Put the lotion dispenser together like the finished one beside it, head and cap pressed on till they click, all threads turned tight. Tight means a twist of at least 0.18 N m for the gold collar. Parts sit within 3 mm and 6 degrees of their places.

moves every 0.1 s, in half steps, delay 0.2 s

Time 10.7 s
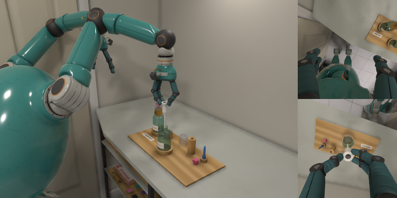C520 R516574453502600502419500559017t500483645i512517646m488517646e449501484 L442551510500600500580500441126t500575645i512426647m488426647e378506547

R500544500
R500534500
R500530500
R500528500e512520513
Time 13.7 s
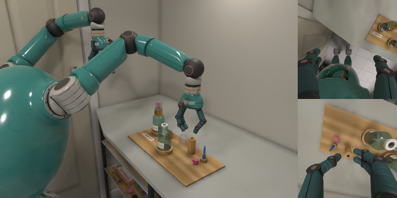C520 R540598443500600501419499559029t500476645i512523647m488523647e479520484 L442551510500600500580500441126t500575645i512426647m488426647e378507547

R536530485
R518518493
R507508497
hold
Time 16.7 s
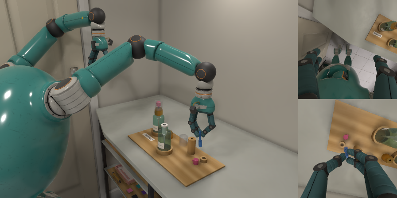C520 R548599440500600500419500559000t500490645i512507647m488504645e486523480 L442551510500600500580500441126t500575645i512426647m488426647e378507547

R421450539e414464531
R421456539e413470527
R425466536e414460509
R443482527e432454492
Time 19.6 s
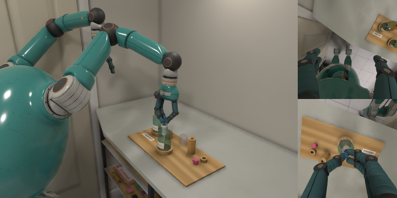C520 R517594455491600499420493559000t500489645i512506647m488504645e459512491 L442551510500600500580500441126t500575645i512426647m488426647e378506547

R500490500t500498500i500502500m500503500
R500480500t500497499i500503499m500504500
R500470502500498500500t500496499i500504499m500505500e491498502
R502470509500482498500t500488500i500513500m500514501
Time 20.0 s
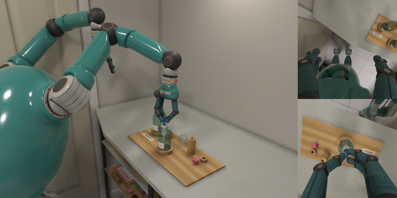C520 R517592455491600499420493559002t500488646i512508647m488505645e459512490 L442551510500600500580500441126t500575645i512426647m488426647e378506547

R505480517500464498500t500481500i500521500m500522501e484480490
R506502528503446496500t500476501i500526500m500527502e484476487
R507522534505432497500t500481500i500522500m500523501e488484491
R507530536505428497500e493490494
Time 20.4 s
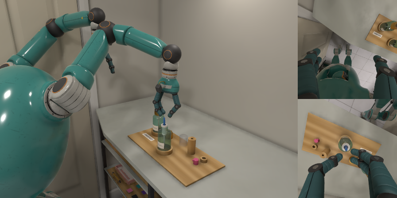C520 R517587457492600498414494551018t500480645i512516647m488514645e456509490 L442551510500600500580500441126t500575645i512426647m488426647e378506547

R507532534505428497500m500508500e497490493
R507534534505430497500e501494494
R508536532505428497500e504502501
R508536532505428497500e505506503
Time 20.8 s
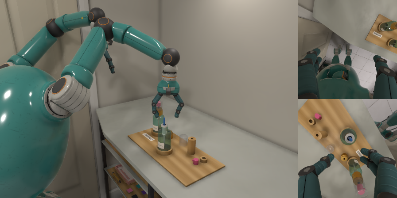C520 R519592465496600498400496497066t500458645i512541647m488540647e454507488 L442551510500600500580500441126t500575645i512426647m488426647e378506547

R508536532502428498500e507508504
R506536532502428498500e509514508
R506536530502428498500e509514508
R506538530502428498500e513514507
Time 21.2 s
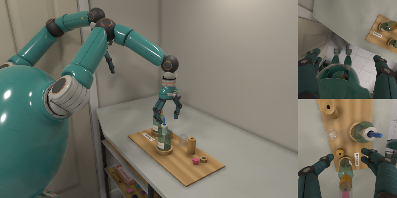C520 R520599471499600499413498451067t500457645i512541647m488542647e456508489 L442551510500600500580500441126t500575645i512426647m488426647e378507547

R506538530502428500500e514520509
R507538526502430500500e512524513
R505538524500436500500e514522509
R503528517500450500500e509516508
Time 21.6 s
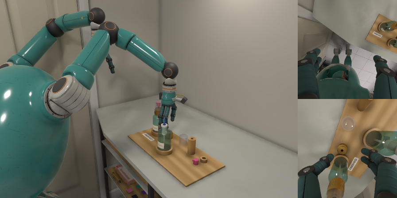C520 R522608479500600500457500410067t500457645i512541647m488542647e458512491 L442551510500600500580500441126t500575645i512426647m488426647e378506547

R500518508500466500500e507512506
R501512504500482500500e504506503
R502506502502492500500e504502499
hold
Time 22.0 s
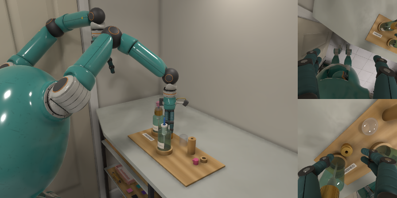C520 R522615483500600500494500400067t500457645i512541647m488542647e460516493 L442551510500600500580500441126t500575645i512426647m488426647e378506547

R500498500500500500500
hold
hold
hold
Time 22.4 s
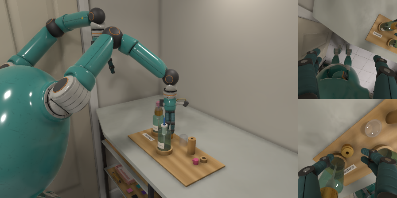C520 R523616483500600500498500400067t500457645i512541647m488542647e460516493 L442551510500600500580500441126t500575645i512426647m488426647e378507547

R500512500t500509500i500492500m500492500
R500524502t500512500i500488500m500488500
R500530502t500512500i500488500m500488500
R500532500t500512500i500488500m500488500e517506497
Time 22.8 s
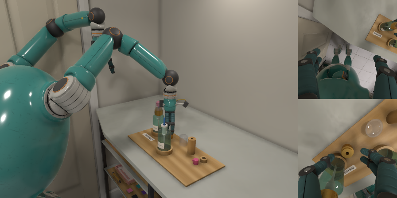C520 R522617483500600500498500400059t500462645i512538647m488538647e461516493 L442551510500600500580500441126t500575645i512426647m488426647e378506547

R500530500t500512500i500487500m500487500e520504494
R500522500t500502500i500498500m500498500
R498512500t500506498i500495498m500495498
Rt500512496i500492497m500491497
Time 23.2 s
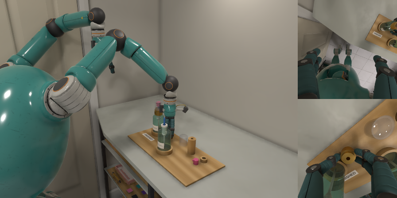C520 R523623483500600500498500400033t500475646i512525647m488525647e464518493 L442551510500600500580500441126t500575645i512426647m488426647e378506547

Rt500516494i500488496m500487496
Rt500515495
Rt500515495i500488497m500487497
hold
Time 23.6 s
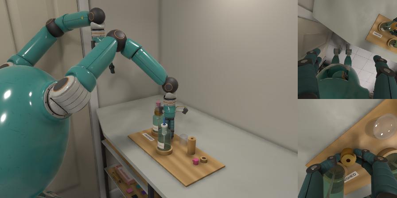C520 R522625483500600500497500400029t500477645i512523646m488524646e464519493 L442551510500600500580500441126t500575645i512426647m488426647e378506547

R500496500t500510497i500492498m500491498 Lt500496500i500504500m500504500
R500478500 Lt500488500i500512500m500512500
R500456500e480486500 Lt500488500i500512500m500512500
R501428496500496500500e468474497 Lt500490500i500511500m500511500
R500410492500492500500e466460487 Lt500493500i500504500m500504500
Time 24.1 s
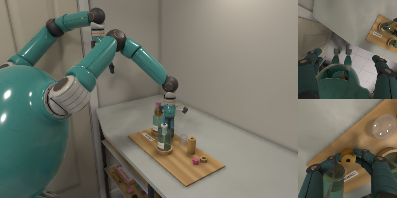C520 R522623483500600500498500400030t500476645i512523646m488524647e464518492 L442551510500600500580500441121t500570646i512432647m488432647e378506547

R497400487500490500500e466448477 Lt500495500i500504500m500504500
R494398480500486500500 Lt500502500i500503500m500503500
R494398472500484500500 Lt500487502i500516501m500516501
R493404464500482502500t500511497m500490497e471458472 L502504500t500498500i500502500m500502500
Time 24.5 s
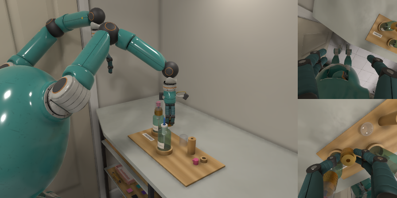C520 R522607482500600500502500400030t500476645i512523646m488524647e456510490 L442551510500600500580500441101t500559646i512441647m488441647e378506547

R491408455500478502500t500513496i500491498m500489497e471472480 L511520506505506495500t500486500i500510500m500510500
R489416447500474500500t500515495i500489497m500488496e473478484 L524542513512510490500t500505498i500494499m500494499
R485434436500474500500m500487496e481486492 L538562516520516484500
R482454429500474502500t500513496i500491497m500489497e491498502 L549574512525520479500
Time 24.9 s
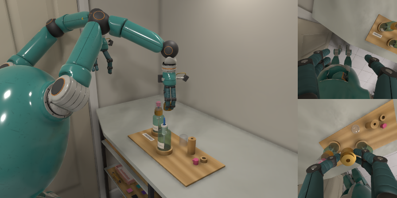C520 R520583474500600500517500401030t500476645i512522646m488524646e450500484 L443553510502600501579499439085t500552647i512450647m488450647e379507548

R484490438500476502500t500511497i500492498m500491498e503514513 L557582502526524475500
R488522449500478502500i500493498e514526521 L563582493526526473500
R493548466500478500500e523536529 L566574479526526471500
R496562481500478500500e526544532 L568570469525526468500
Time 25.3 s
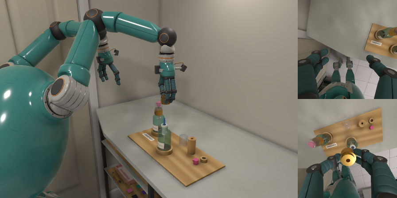C520 R517572461500600500534500406029t500476645i512522646m488524646e447499483 L451566513515598515572500430095t500557645i512445647m488445647e383511548

R500554492500486500500e520534522 L568564457523526466500
R500538498498494500500e512520511 L566558446521526466500
R500520498e507508506 L562548435520526463500
R500510500500500500500 L560544429516524464500
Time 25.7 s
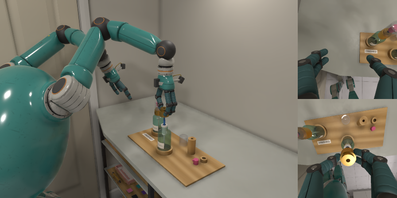C520 R516584454500600500549500413030t500476645i512523646m488524647e452507489 L469584507543586528555500416096t500557645i512444647m488444647e393515542

L555542422513524466500
L552540419513524466500
L546534416511522466500
L543532413509522465500
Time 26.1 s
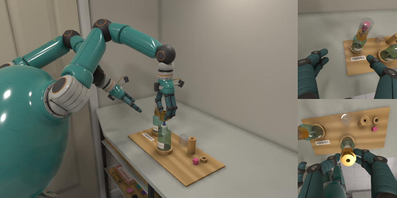C520 R516587454500600500550500413030t500476645i512523646m488524647e453508490 L481593494565570529540500408096t500557645i512444647m488444647e405521530

L539532410509522467500e540552433
L535532409507522467500e535554428
L532536413505520468500
L529538420504520470500
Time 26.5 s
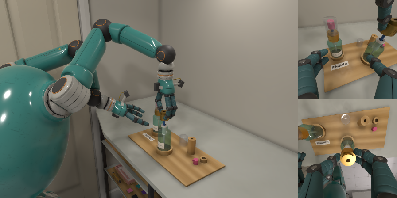C520 R516587454500600500550500413030t500476645i512523646m488524647e453508490 L492600475585549521524500403096t500557645i512444647m488444647e415532516

L524532444502516478500
L517526465501510486500
L510516484500504492500
L503508495501502496500e500502488
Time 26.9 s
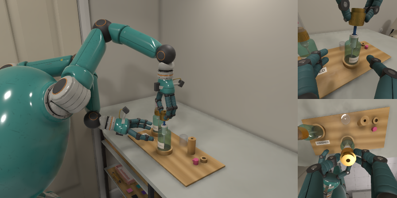C520 R516587454500600500550500413030t500476645i512523646m488524647e453509490 L499608456596527508509500400096t500557645i512444647m488444647e420546504

Le500496490
hold
L500502500
hold
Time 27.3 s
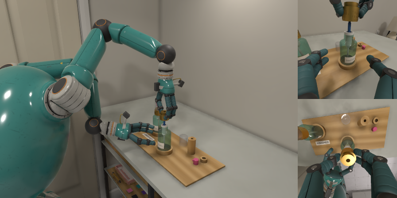C520 R516587454500600500550500413030t500476645i512523646m488524647e453508490 L501610454597522506506500400096t500557645i512444647m488444647e421548501

hold
hold
R500512500 L512500500t500489500i500508500m500508500
R500524502498500500500 L524504501t500486500i500512500m500512500
R500526502 L533508501i500512500m500512500
